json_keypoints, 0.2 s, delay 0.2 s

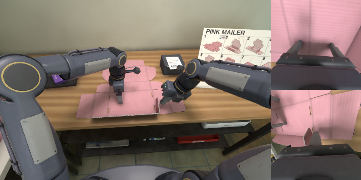R 399 -152 51, 12 37 -92, 1 -93 -38, 0. L 490 49 15, 0 0 -100, -100 -2 0, 100. Base. Camera 48 -5 541, 66 -4 -75, -5 -100 0
{"right": {"points": [385.1, -197.2, 161.3, 399.1, -143.0, 54.7, 399.4, -161.5, 47.2]}, "left": {"points": [489.5, 49.3, 134.8, 429.8, 47.9, 14.7, 549.4, 49.7, 14.8]}, "base": [0.0, 0.0, 0.000]}

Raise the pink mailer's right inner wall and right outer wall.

{"right": {"points": [423.2, -239.2, 169.7, 427.5, -193.0, 55.0, 427.7, -252.4, 46.8]}, "left": {"points": [488.8, 49.8, 122.3, 428.4, 49.1, 2.5, 548.4, 49.9, 2.1]}, "base": [-0.1, 0.2, 0.000]}
